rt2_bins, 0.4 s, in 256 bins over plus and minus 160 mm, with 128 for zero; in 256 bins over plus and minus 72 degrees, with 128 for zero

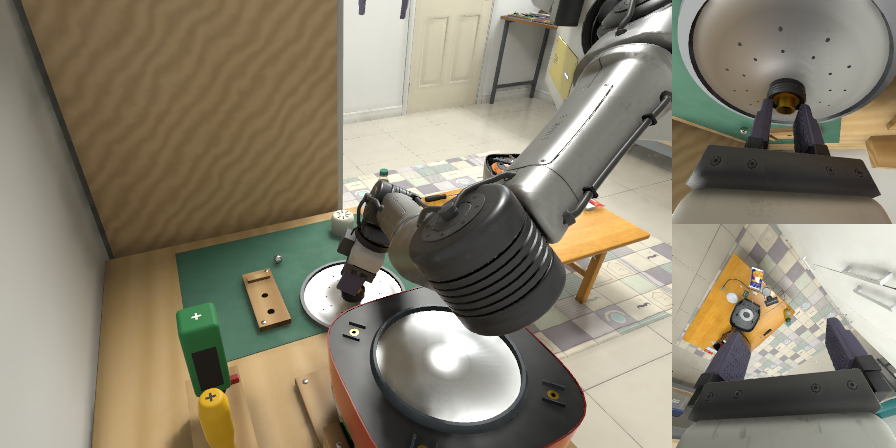R 473 -339 411, 6 7 -100, 100 6 7, 94. L 399 269 40, 37 4 -93, -9 100 0, 29. Base. Camera 257 856 558, 23 -80 -55, -96 -27 -1

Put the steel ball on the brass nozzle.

0 128 128 128 128 128 128 0 126 127 134 128 128 128 166 128 128 128
